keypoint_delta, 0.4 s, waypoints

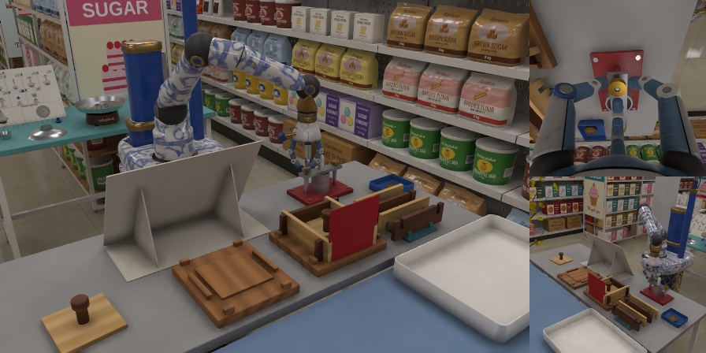R 126 585 1398, 1 100 1, -1 -1 100, 34, tips 0 -25 146, 22 13 146, -22 12 147. Base. Camera 700, 0 41 91, 100 1 0

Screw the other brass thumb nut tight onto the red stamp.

R501506501536500528466501472t500505500i496498500m505497500 B500499500
